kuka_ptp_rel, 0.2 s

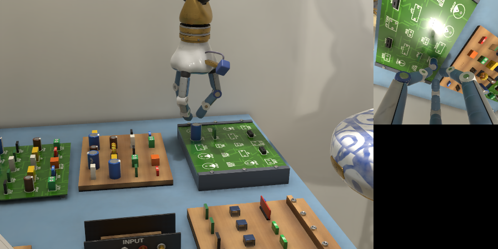R joints 3 26 -14 110 10 43 -23, 483 -110 89, 3 0 -100, 100 -1 3, 18, tips 0 -16 146, 14 8 145, -16 9 146. Torso joints 479. Base. Camera 604 848 455, -11 -92 -38, -99 11 1

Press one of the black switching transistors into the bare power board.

PTP_REL {A1 -0.75, A2 6.39, A3 -3.11, A4 -10.50, A5 3.25, A6 5.26, A7 6.10}
GRIP(20.0)
SET_thumb({thumb_x 0.0, thumb_y -0.9, thumb_z 0.8})
SET_index({index_x 0.9, index_y 0.4, index_z 0.5})
SET_middle({middle_x -0.5, middle_y 0.3, middle_z 1.3})
SET_torso({t1 1.0})
